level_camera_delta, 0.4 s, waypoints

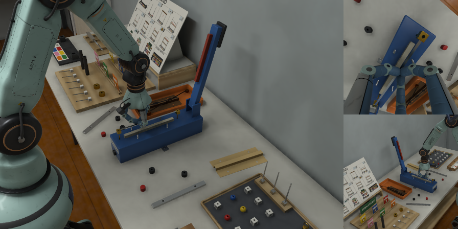R -115 749 896, 0 100 0, -49 0 87, 0, tips 0 -9 132, 6 3 132, -6 3 132. Base. Camera 863, 0 62 78, 100 0 0

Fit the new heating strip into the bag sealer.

R499507500500499500500t500504497i492496495m508496494
